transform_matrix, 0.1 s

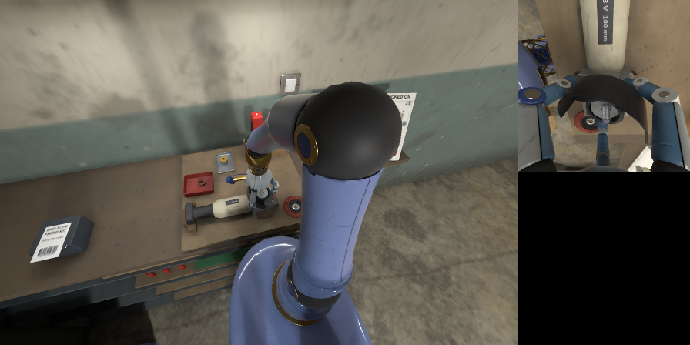R 375 42 96, 0 1 -100, 85 -52 -1, 76, tips 0 -51 146, 34 18 145, -42 22 146. Base. Head -14 52. Camera 13 132 697, 60 -15 -78, -25 -97 0
matrix: 0.523 0.852 -0.004 0.375 0.852 -0.523 0.007 0.042 0.004 -0.007 -1.000 0.096; gripper: 0.076; thumb: 0.000 -0.051 0.146; index: 0.034 0.018 0.145; middle: -0.042 0.022 0.146
base: 0.000 0.000 0.000
head: -0.250 0.901

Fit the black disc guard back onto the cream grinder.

matrix: 0.519 0.855 -0.004 0.377 0.855 -0.519 0.007 0.042 0.004 -0.007 -1.000 0.097; thumb: 0.000 -0.052 0.146; index: 0.035 0.018 0.145; middle: -0.043 0.021 0.146
head: -0.252 0.900
